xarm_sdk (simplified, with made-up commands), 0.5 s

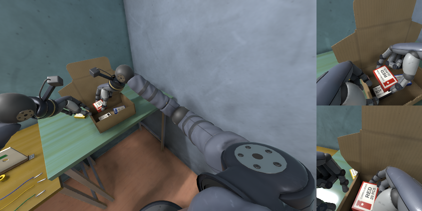R 619 -28 108, -9 52 -85, 99 16 0, 42, tips 15 9 124, 15 87 126, 6 45 63, -10 43 56, -22 42 51. L 584 27 121, 3 -54 -84, -100 -6 0, 15, tips 15 -26 125, 15 -68 126, 6 -43 74, -10 -40 66, -21 -39 59. Base. Camera 121 -47 445, 64 -42 -65, -55 -83 0
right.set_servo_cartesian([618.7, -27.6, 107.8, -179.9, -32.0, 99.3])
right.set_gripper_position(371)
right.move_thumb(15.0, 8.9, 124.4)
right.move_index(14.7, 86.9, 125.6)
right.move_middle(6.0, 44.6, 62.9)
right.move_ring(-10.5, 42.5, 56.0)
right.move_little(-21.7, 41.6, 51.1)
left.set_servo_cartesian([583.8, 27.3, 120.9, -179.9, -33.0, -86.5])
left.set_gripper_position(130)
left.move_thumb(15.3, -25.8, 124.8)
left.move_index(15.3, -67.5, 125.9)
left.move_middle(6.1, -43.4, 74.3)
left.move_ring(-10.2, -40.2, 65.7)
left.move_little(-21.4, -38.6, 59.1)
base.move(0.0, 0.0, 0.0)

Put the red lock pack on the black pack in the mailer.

right.set_servo_cartesian([618.9, -28.4, 97.4, -179.8, -32.0, 99.2])
right.set_gripper_position(237)
right.move_thumb(14.0, 19.9, 124.4)
right.move_index(15.4, 75.1, 125.6)
right.move_middle(6.0, 44.6, 62.8)
right.move_ring(-10.7, 42.8, 55.5)
right.move_little(-21.3, 41.6, 51.2)
left.set_servo_cartesian([583.9, 27.2, 121.0, -179.9, -33.0, -86.6])
left.set_gripper_position(125)
left.move_thumb(15.2, -25.9, 124.8)
left.move_index(15.2, -67.2, 125.9)
left.move_middle(6.0, -43.3, 73.6)
left.move_ring(-10.2, -40.1, 65.7)
left.move_little(-20.6, -38.8, 58.8)
